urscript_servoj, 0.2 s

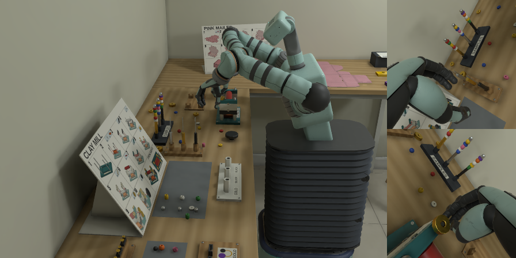R joints 123 49 -75 130 107 -104 129, 431 3 122, 1 1 -100, 97 25 1, 0, tips 6 45 96, 20 51 104, 5 49 103. L joints 82 120 -40 114 144 -80 24, 454 359 228, 0 0 -100, -91 43 0, 40, tips 12 -13 104, 20 -66 105, 5 -66 105. Torso joints 128. Base. Camera 356 1729 783, 10 -90 -43, -99 -10 -2
servoj([2.1427, 0.8562, -1.3019, 2.2609, 1.8589, -1.8076, 2.2448]) # right
rq_move(255) # right
set_thumb([0.006, 0.045, 0.096]) # right
set_index([0.020, 0.051, 0.104]) # right
set_middle([0.005, 0.049, 0.103]) # right
servoj([1.4225, 2.0912, -0.6945, 1.9883, 2.5099, -1.3966, 0.4214]) # left
rq_move(128) # left
set_thumb([0.012, -0.013, 0.104]) # left
set_index([0.020, -0.066, 0.105]) # left
set_middle([0.005, -0.066, 0.105]) # left
set_torso([0.128])
set_base([0.000, 0.000, 0.0000])

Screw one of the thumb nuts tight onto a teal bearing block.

servoj([2.1441, 0.8546, -1.3035, 2.2605, 1.8615, -1.8057, 2.2452]) # right
set_thumb([0.014, 0.045, 0.098]) # right
set_index([0.018, 0.041, 0.101]) # right
set_middle([0.005, 0.041, 0.100]) # right
servoj([1.4231, 2.0967, -0.6989, 1.9904, 2.5123, -1.3914, 0.4153]) # left
rq_move(129) # left
set_thumb([0.013, -0.013, 0.104]) # left
